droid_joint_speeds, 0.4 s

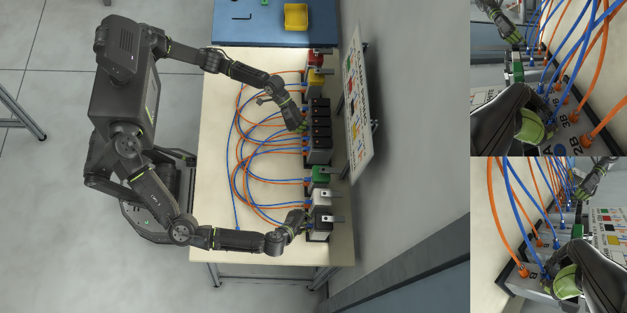R joints 54 45 -44 52 109 -56 -125, 663 -363 105, 72 0 -69, 0 100 0, 2, tips 14 35 124, 19 58 126, 7 46 62, -10 44 55, -22 42 50. L joints 48 14 -40 73 52 -49 -77, 664 33 104, 73 1 -68, 0 100 1, 3, tips 15 -31 124, 16 -54 125, 6 -45 62, -11 -43 56, -22 -42 51. Torso joints 453. Base. Camera 440 -787 1607, -3 42 -91, 100 4 -1

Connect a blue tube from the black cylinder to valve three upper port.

[-0.01, 0.01, 0.00, 0.03, 0.00, 0.01, 0.01, 0.99, -0.004, -0.034, 0.013, -0.003, 0.035, 0.015, 0.000, 0.002, 0.001, 0.000, 0.000, 0.000, -0.001, 0.000, 0.003, -0.01, 0.01, 0.00, 0.03, -0.01, -0.01, 0.02, 1.00, -0.010, 0.060, 0.023, -0.010, -0.053, 0.028, 0.000, 0.000, 0.000, 0.000, 0.000, 0.000, 0.000, 0.000, 0.000, 0.000, -0.001, 0.000, -0.001]
